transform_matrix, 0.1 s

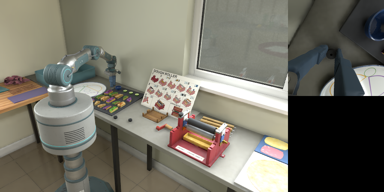R 527 -545 12, -5 6 -100, -65 76 8, 25. Base. Camera -1288 225 838, 77 -47 -43, -53 -85 0
matrix: -0.762 -0.646 -0.051 0.527 -0.648 0.759 0.058 -0.545 0.002 0.077 -0.997 0.012; gripper: 0.025
base: 0.000 0.000 0.000

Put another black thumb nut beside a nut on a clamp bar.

matrix: -0.756 -0.652 -0.052 0.523 -0.654 0.754 0.057 -0.545 0.002 0.078 -0.997 0.026; gripper: 0.015
